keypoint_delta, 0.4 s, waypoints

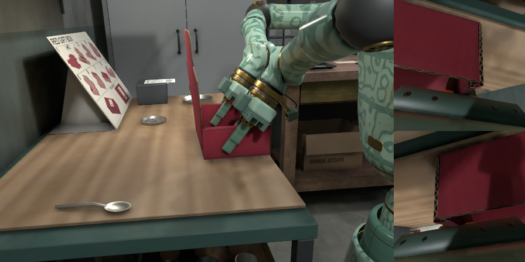R 39 269 893, -59 80 -5, 8 0 -100, 9. L 57 265 683, -60 80 -5, 8 0 -100, 10. Base. Camera 1163, -1 32 95, 100 4 0

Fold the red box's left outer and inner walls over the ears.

R500508501498497496497497505 L499519500501502505502502496 B500500500
